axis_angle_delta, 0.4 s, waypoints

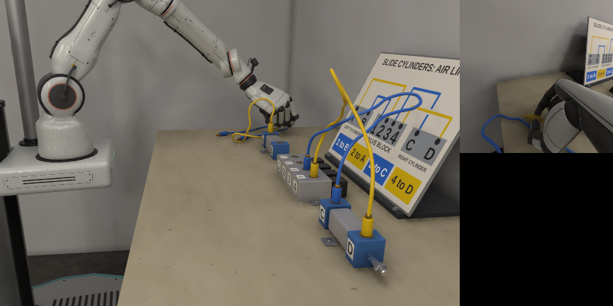R 770 92 20, 33 27 -90, 63 -77 0, 0, tips 24 51 154, 26 80 157, 9 64 88, -15 61 79, -32 59 71. Base. Camera 244 -1207 332, 24 93 -28, 97 -25 0

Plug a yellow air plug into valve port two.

position: -6.9 3.0 1.6; rotation: -0.50 0.55 0.67 17.5; gripper: 0.0; thumb: 0.3 2.2 -1.1; index: 0.4 -1.9 -1.2; middle: 0.0 0.0 0.0; ring: 0.0 0.0 0.0; little: 0.1 0.0 0.1
base: 0.0 0.0 0.0
